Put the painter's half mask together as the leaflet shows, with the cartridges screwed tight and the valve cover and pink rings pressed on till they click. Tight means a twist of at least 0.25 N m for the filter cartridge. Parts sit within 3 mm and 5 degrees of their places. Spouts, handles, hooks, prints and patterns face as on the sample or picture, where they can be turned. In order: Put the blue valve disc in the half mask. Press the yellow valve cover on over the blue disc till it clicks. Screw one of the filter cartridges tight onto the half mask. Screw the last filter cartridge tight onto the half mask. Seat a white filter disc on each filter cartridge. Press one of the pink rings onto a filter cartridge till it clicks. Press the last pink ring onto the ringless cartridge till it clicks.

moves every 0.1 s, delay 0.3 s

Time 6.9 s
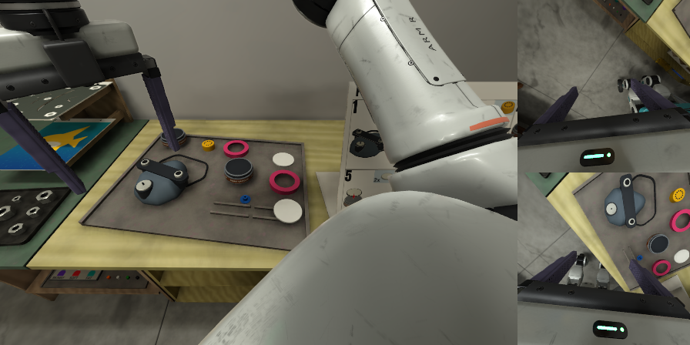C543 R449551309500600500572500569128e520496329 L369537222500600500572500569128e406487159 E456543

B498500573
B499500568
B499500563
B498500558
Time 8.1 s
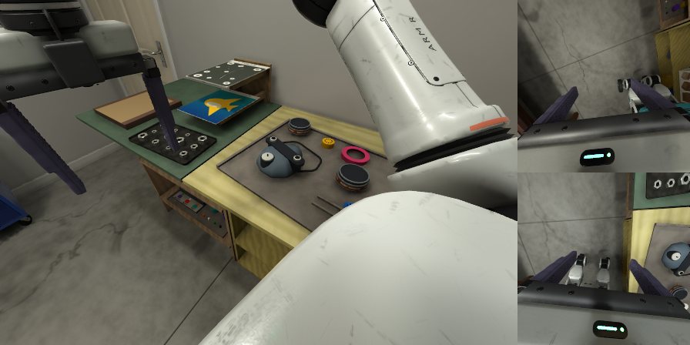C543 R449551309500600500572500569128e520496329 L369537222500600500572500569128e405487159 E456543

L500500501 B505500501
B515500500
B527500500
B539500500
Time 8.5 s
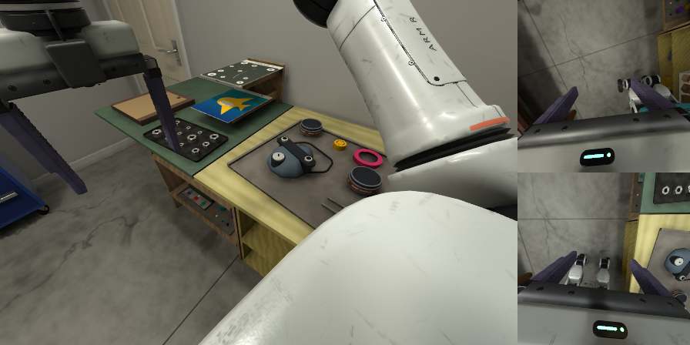C543 R449551309500600500572500569128e520496330 L369537223500600500572500569128e405487160 E456543

R499501502 B548500500
B555500500
B560500500
B564500500
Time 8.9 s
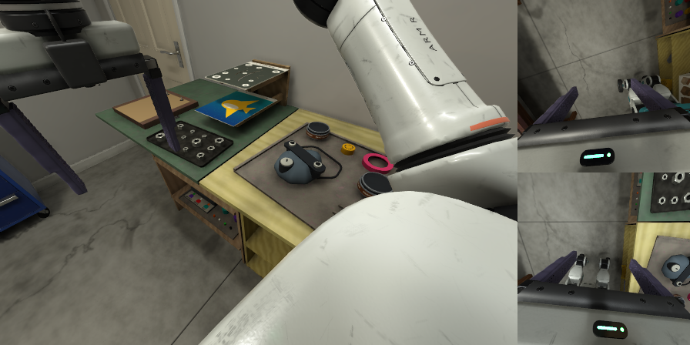C543 R449551309500600500572500569128e521496329 L369537223500600500572500569128e405487159 E456543

B565500500
B563500500
B559500500
B553500500
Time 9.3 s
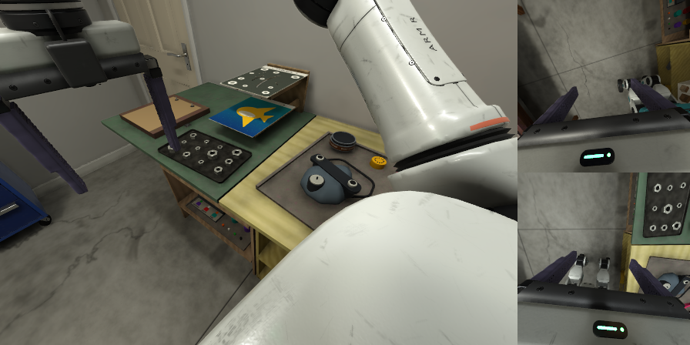C543 R449551309500600500572500569128e521496329 L369537223500600500572500569128e405487159 E456543

B546500500
B536500500
B525500500
B514500500
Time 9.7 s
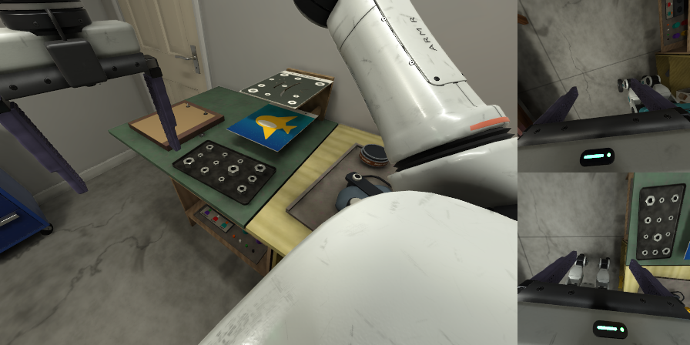C543 R449551309500600500572500569128e521496329 L369537223500600500572500569128e406487159 E456543

B504500498
L501499499 B500500491
B499500481
B500500471
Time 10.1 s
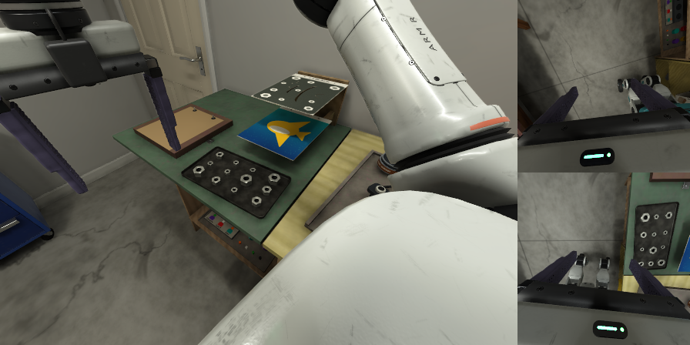C543 R449551309500600500572500569128e521496329 L369537223500600500572500569128e406487159 E456543

L500500502 B500500461
R501500501 B501500452
L500500501 B501500445
B500500438
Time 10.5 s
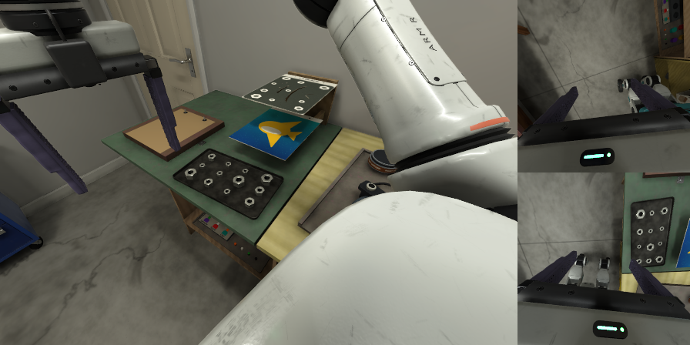C543 R449551309500600500572500569128e521496329 L369537223500600500572500569128e406487159 E456543

L500500501 B500500431
B500500426
B500500424
B500500422
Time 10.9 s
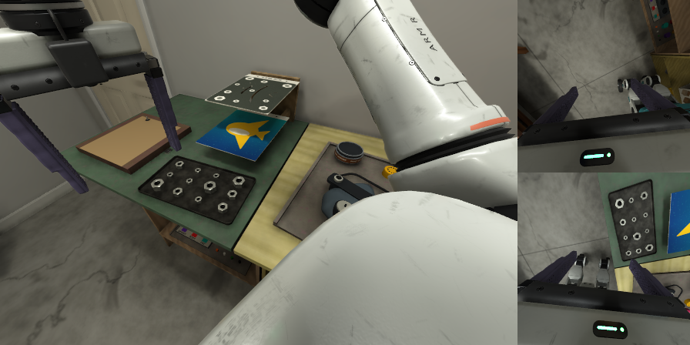C543 R450551309500600500572500569128e521496329 L369537223500600500572500569128e406487159 E456543

B500500421
B500500421
B500500424
B500500428
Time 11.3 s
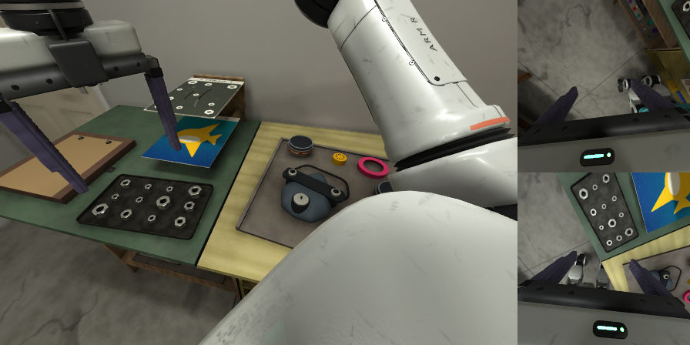C543 R450551309500600500572500569128e525496329 L369537223500600500572500569128e404487163 E456543

B500500432
B500500438
B500500446
B500500454
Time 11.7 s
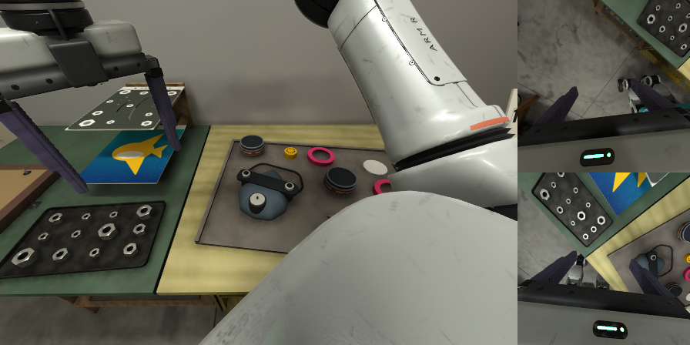C543 R450551309500600500572500569128e521496329 L369537223500600500572500569128e405487160 E456543

L500500499 B500500463
B500500472
B500500482
R499500499 L499500498
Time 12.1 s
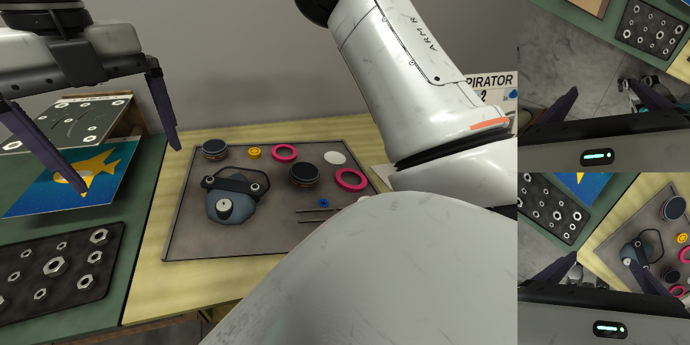C543 R450551309500600500572500569128e522496329 L369537223500600500572500569128e405487161 E456543

hold
hold
hold
hold
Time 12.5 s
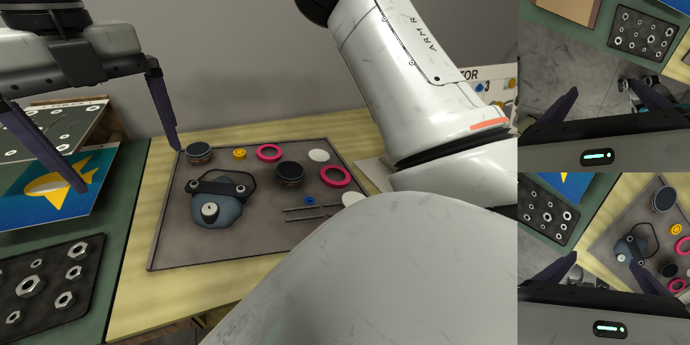C543 R449551309500600500572500569128e521496329 L369537223500600500572500569128e405487159 E456543

R507503502500502500460
R516506504500504500460
R527510508500506500460
R536515510500508500500
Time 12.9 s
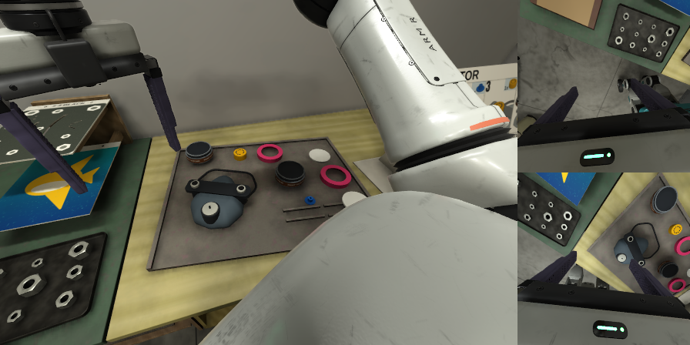C543 R449551309500600500572500569128e521496329 L369537223500600500572500569128e405487159 E456543

R543517512500509500460
R545518512500510500460e546510511
R546519512499511499460e546511508
R546519512499511499477
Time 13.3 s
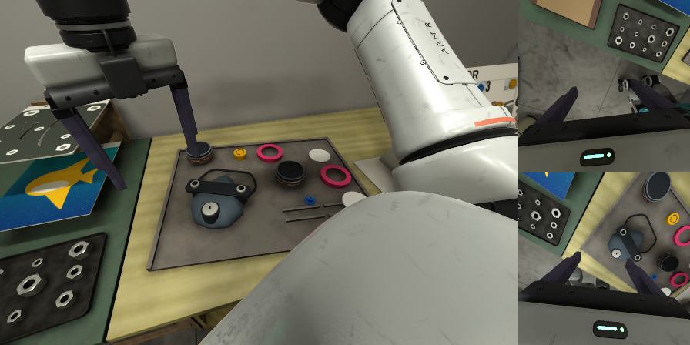C543 R460556312500600500578500562098e532499334 L369537223500600500572500569128e406487159 E456543

R546519513500510499500
R546519513500510499500
R545519513500510499500
R545520512500510499500
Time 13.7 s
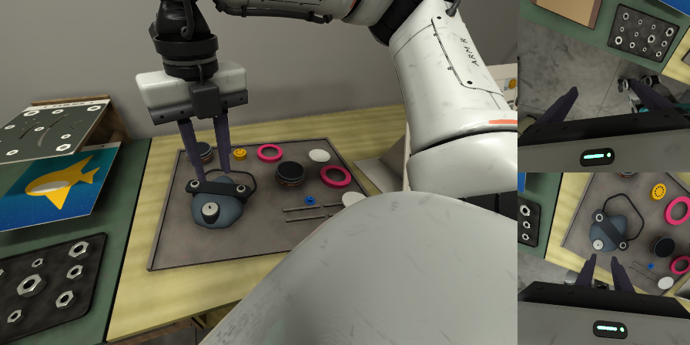C543 R480564317499600500587501549036e553505338 L369537223500600500572500569128e405487159 E456543

R545520512500510499500
R545520512500510499500
R545521512500510499500
R545522512500510499500
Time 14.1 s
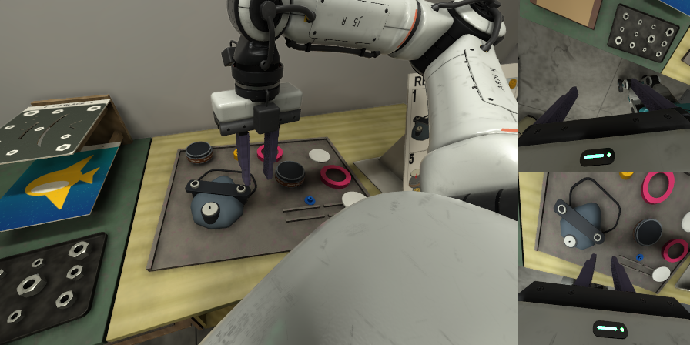C543 R500573323499600500594501535036e574516337 L369537223500600500572500569128e405487159 E456543

R542522512500510499500
R536521510500508499500
R525517507501505499500
R514513504501503499500
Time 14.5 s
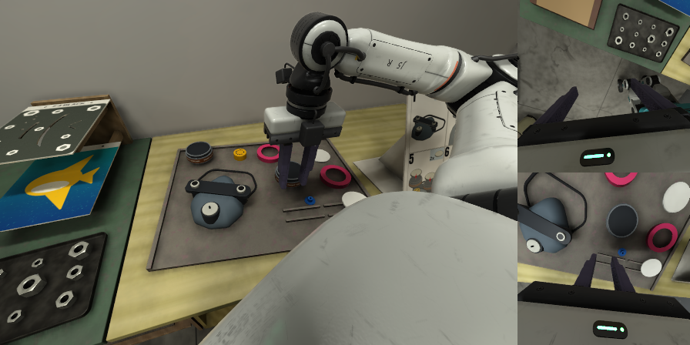C543 R522583329499600499598501518036e598536325 L369537223500600500572500569128e405487159 E456543

R506507502
R502503501e499505499
hold
hold
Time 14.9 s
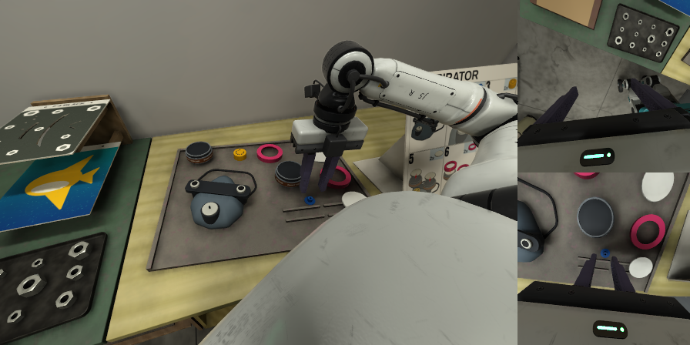C543 R532590331500600500599500511036e603542319 L369537223500600500572500569128e405487159 E456543

hold
R500505500
R500512500
R500518501
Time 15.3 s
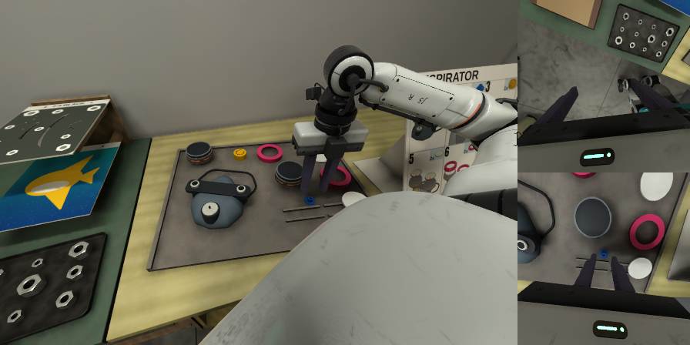C543 R532591331500600500599500511036e604543319 L369537223500600500572500569128e405487159 E456543

R500521501
R500517500500501500500
R500510500
R500505500
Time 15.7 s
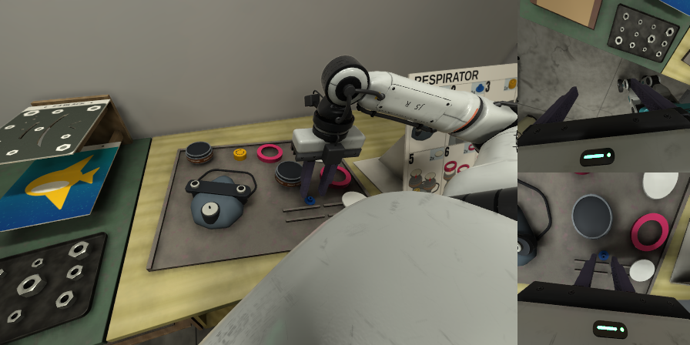C543 R532595332500600500599500511036e604544318 L369537223500600500572500569128e405487159 E456543

hold
hold
hold
R500500500500500500464
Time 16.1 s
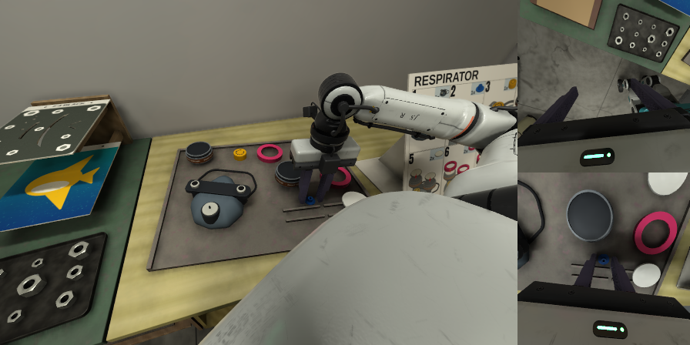C543 R532600332500600500599500510036e605544317 L369537223500600500572500569128e405487159 E456543

hold
hold
hold
hold
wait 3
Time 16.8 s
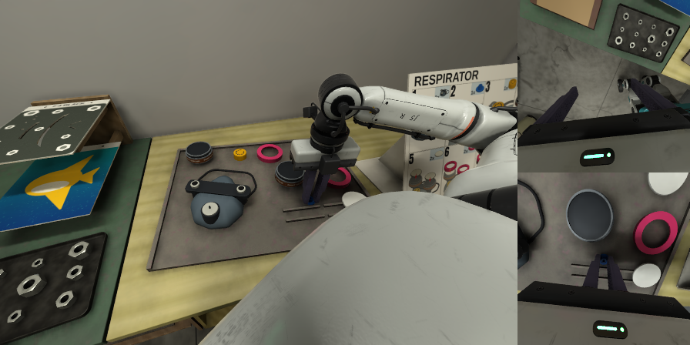C543 R532601332500600500599500510012e605544317 L369537223500600500572500569128e405487159 E456543

R499496500
R497490499500499500500
R489485497500498500500
R475481494500497500500
R464480491499496500500
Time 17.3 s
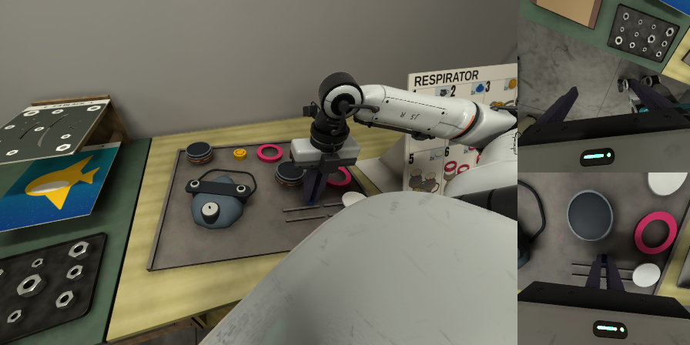C543 R532599331500600500599500510011e605544317 L369537223500600500572500569128e405487159 E456543

R458482489499495500500
R455484488500494501500
R455486488500494501500e456466522
R454487488500494501500e454466517
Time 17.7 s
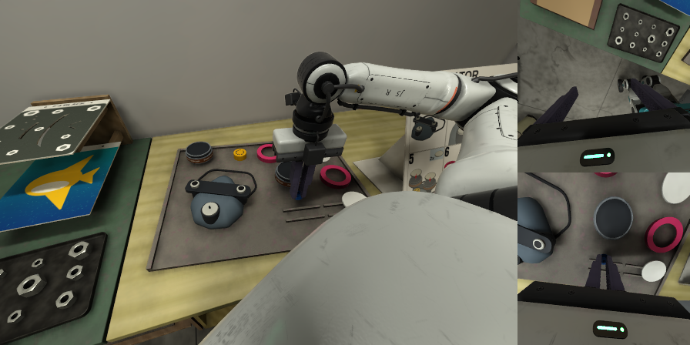C543 R518590328501600500599499517011e592532330 L369537223500600500572500569128e406487159 E456543

R453487488500494501500
R453489488499494501500
R453490488499495501500
R455493488500495501500
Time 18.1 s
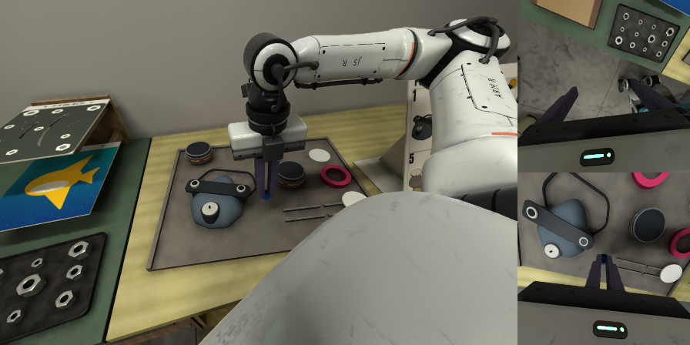C543 R500585323501600500597499525011e576520337 L369537223500600500572500569128e406487159 E456543

R458495489500495501500e456486500
R466499491500495501500e466490498
R478503495
R489505498500499501500
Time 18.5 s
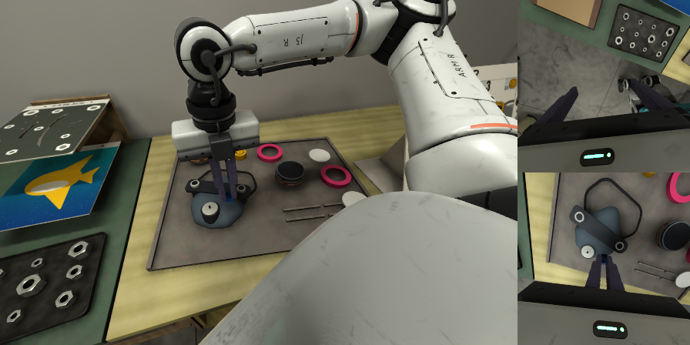C543 R480581318501600500595499532011e554511340 L369537223500600500572500569128e406487159 E456543

R496503500
R500502500
hold
R500500500
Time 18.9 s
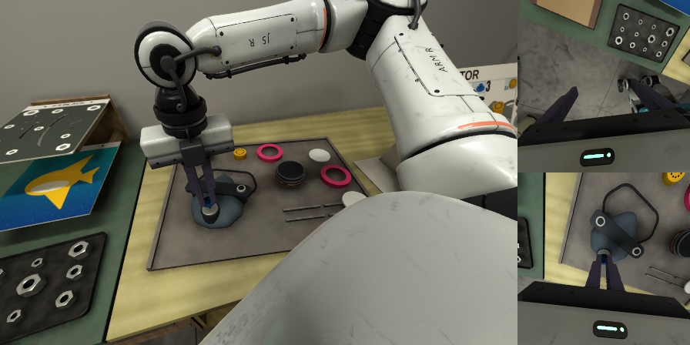C543 R472582316500600500593500536011e543508340 L369537223500600500572500569128e406487159 E456543

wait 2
R501505500
R501509500
R500509500
R500506500
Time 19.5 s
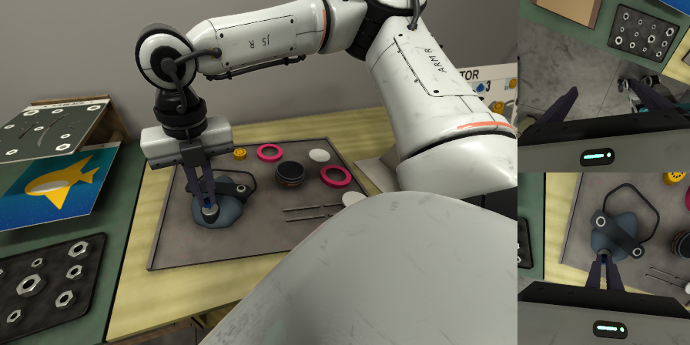C543 R471582316500600500593500536011e543509340 L369537223500600500572500569128e406487159 E456543

R500506500
R500507500
R500509499
R500510499
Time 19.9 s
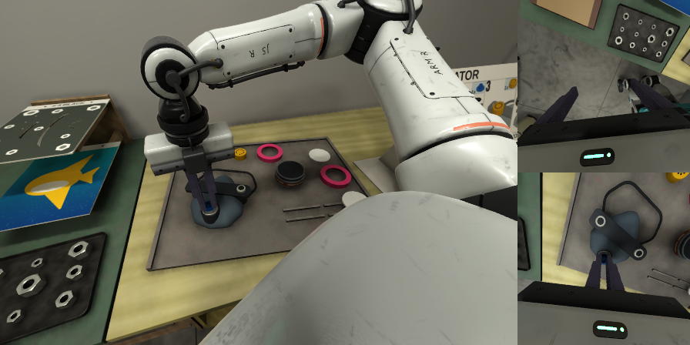C543 R472586316500600500593500536011e542510341 L369537223500600500572500569128e406487159 E456543

R500510500
hold
R501506500
R501502499
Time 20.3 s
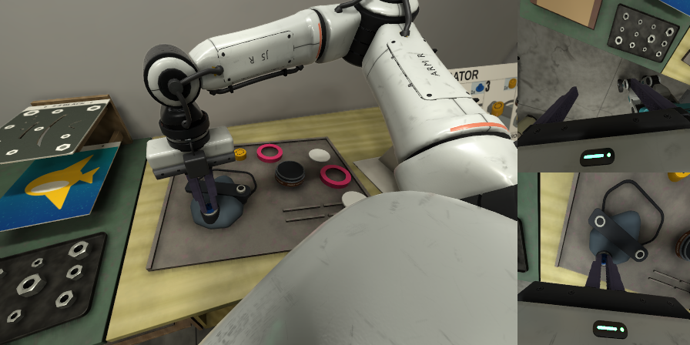C543 R471588316500600500593500536011e542511341 L369537223500600500572500569128e405487159 E456543

R501501499
hold
hold
R500501500
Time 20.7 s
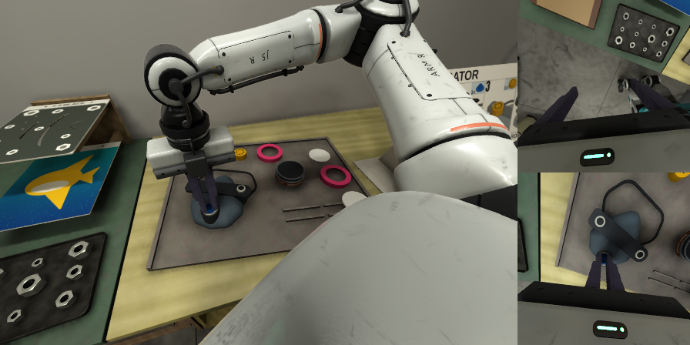C543 R472587316500600500593500536011e542511341 L369537223500600500572500569128e406487159 E456543

R500501500500500500540
R500501500500500500540
R500500500500500500540
R500499500500500500537
hold
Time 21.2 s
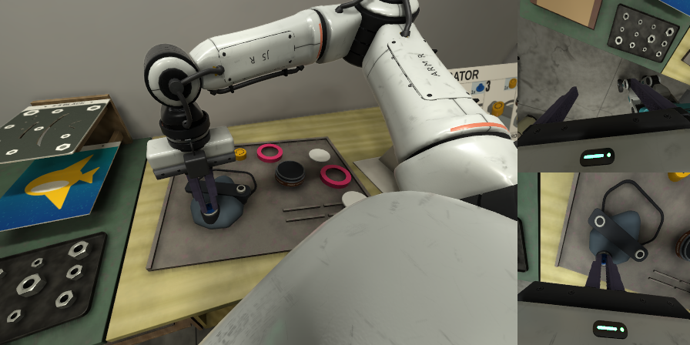C543 R472587316500600500593500536022e542511341 L369536223500600500572500569128e406487159 E456543

hold
R500498501
R500492501
R501486504
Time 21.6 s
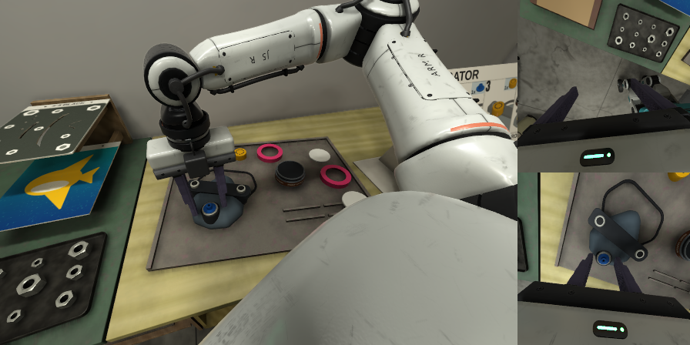C543 R472587316500600500593500536057e542511341 L369537223500600500572500569128e406487159 E456543

R503482517
R505481530e515497499
R508488541e517501500
R509495547e516506502
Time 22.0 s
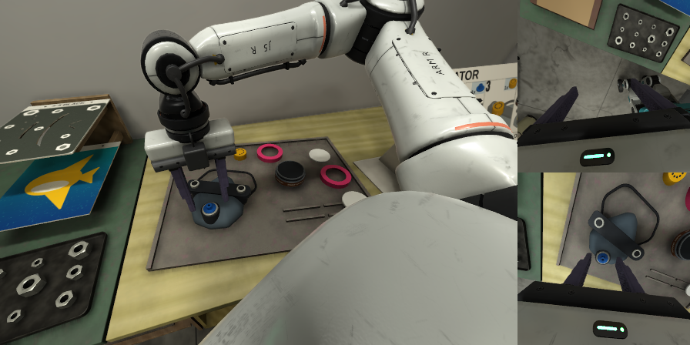C543 R472582319500600500593500536059e544510341 L369537223500600500572500569128e406487159 E456543

R509501549e513509503
R509504550e509510503
R509507549e506508502
R509509549
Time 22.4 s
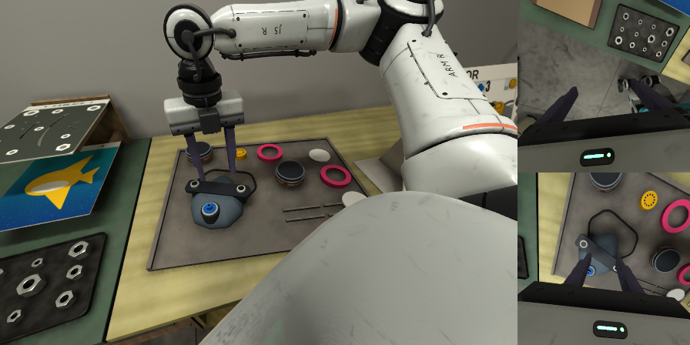C543 R476579339500600499593501536059e551512341 L369537223500600500572500569128e405487159 E456543

R509510548
R509512547
R508514544
R507515538
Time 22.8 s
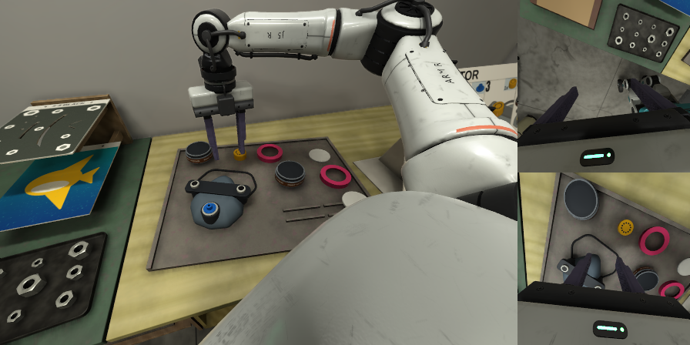C543 R479582358500600499593501536059e553515342 L369537223500600500572500569128e406487159 E456543

R505514527
R502511515
R500507506
hold
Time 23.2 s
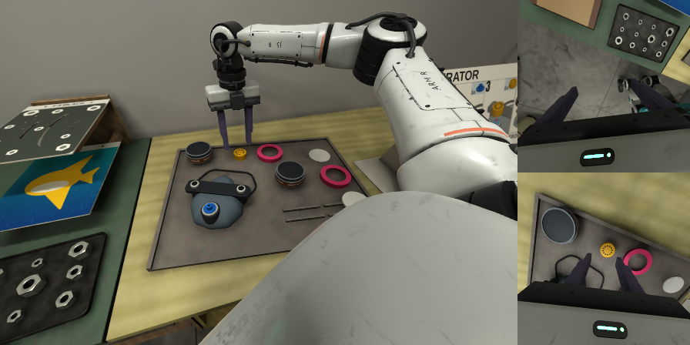C543 R483588375500600499593501536059e551519343 L369537223500600500572500569128e406487159 E456543

R500501500
hold
hold
R500504500
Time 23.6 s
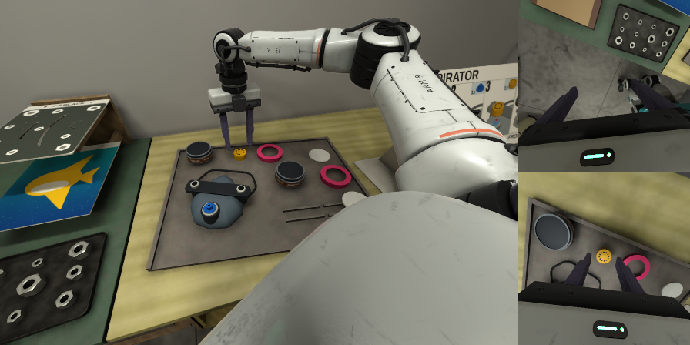C543 R483590378500600500593500536059e550521344 L369537223500600500572500569128e406487159 E456543

R500509500
R501515500
R501517500500499499500
R500513500
R499508499500500500500
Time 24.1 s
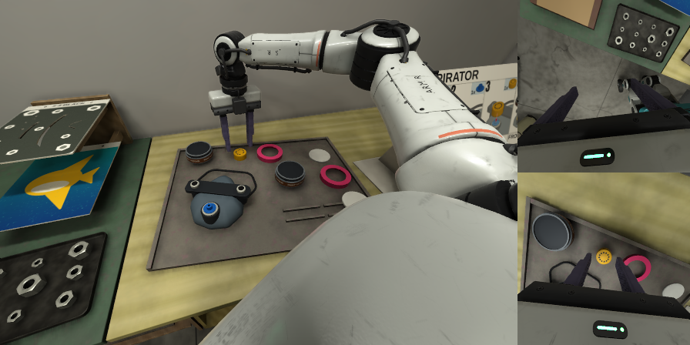C543 R483592378500600500593500536059e551522344 L369537223500600500572500569128e406487159 E456543

R500504499
hold
hold
hold
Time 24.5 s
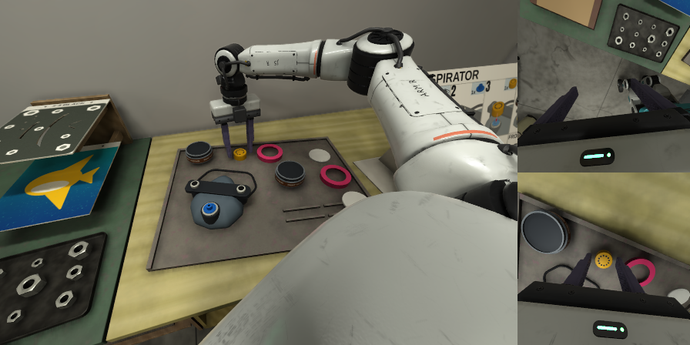C543 R484598378500600500593500536059e550524344 L369537223500600500572500569128e406487159 E456543

R500500500500500500460 L503505500501502499500
R500498500500500500460 L508511500503504499500
R500492499500500500460 L514519500505506498500
R499484496 L519525499507508497500
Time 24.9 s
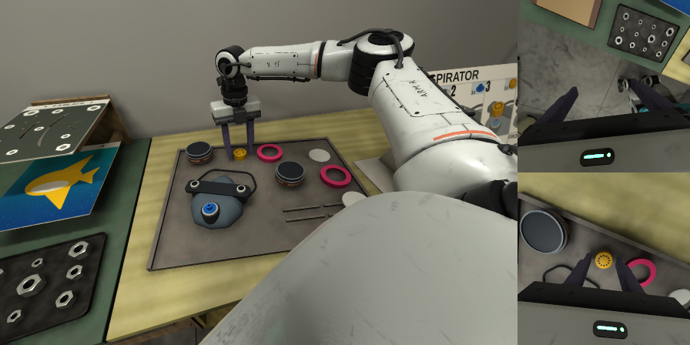C543 R484598378500600500593500536059e550524344 L370537223500600501573499568128e405487159 E456543

R497478485500500500460e503487497 L522530499508510497500
R494474473 L523533500509511497500
R493475462 L524534500510511497500
R491479456 L525534500510511497500
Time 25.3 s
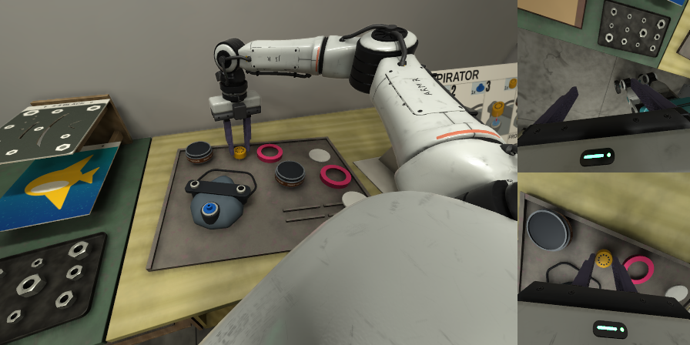C543 R483592375500600500593500536041e551521344 L377548222504599510580491559128e403497148 E456543

R491484453 L526534500510511498500
R491487452 L525534499510511498500
R491489451e496489497 L525534499510511498500
R490491451e493488497 L525533500510510499500
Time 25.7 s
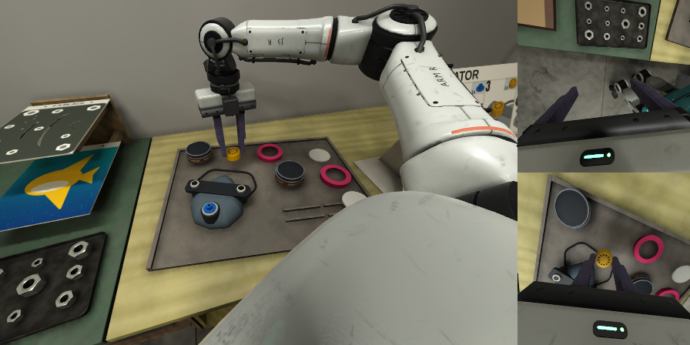C543 R480584359500600501593500536041e553517343 L387561223510597522588481544128e401511139 E456543

R490493451e490489497 L523530501510509499500e508583507
R491495451e487489497 L520527501508508499500e516556501
R491498454e486490497 L514520499505506500500e516531496
R492501459e485492497 L509512499504504500500e512516496
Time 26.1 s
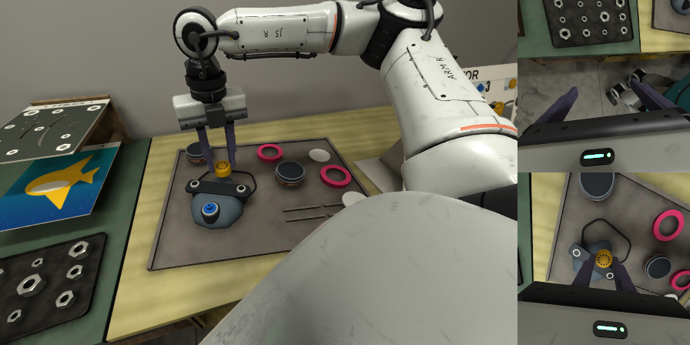C543 R475579335501600501593499536041e550511341 L399577223516592537593474524128e400557136 E456543

R494504470 L505506500
R497506483
R499506493
hold
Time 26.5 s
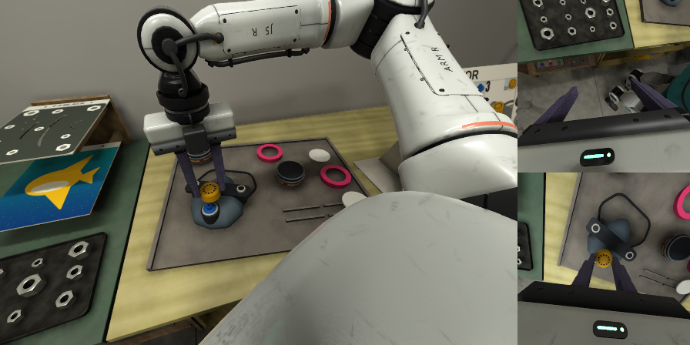C543 R472579319501600501593499536041e545508340 L403583222519589541595472517128e405566135 E456543

hold
hold
R500507501
R500513501500500501500
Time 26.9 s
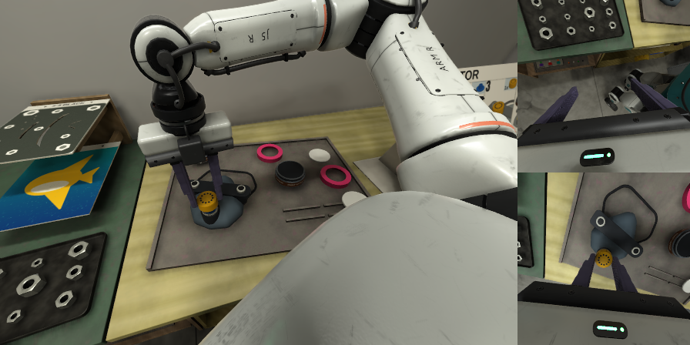C543 R472581316500600500593500536041e542508340 L403583222519589541595472517128e406566135 E456543

R500512501
R500507500
R500506500
R500506500
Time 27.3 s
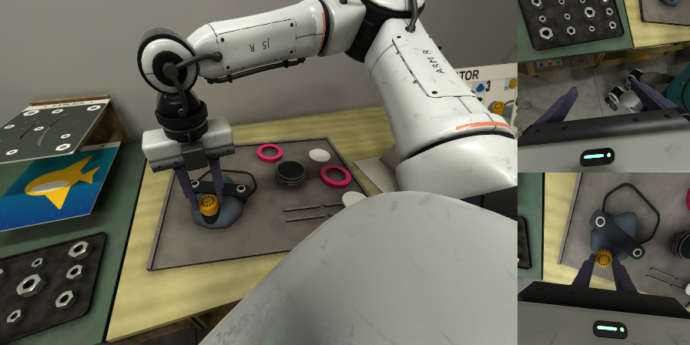C543 R472584316500600500593500536041e543509340 L403583222519589541595472517128e406566135 E456543

R500506500
R500507500
hold
hold
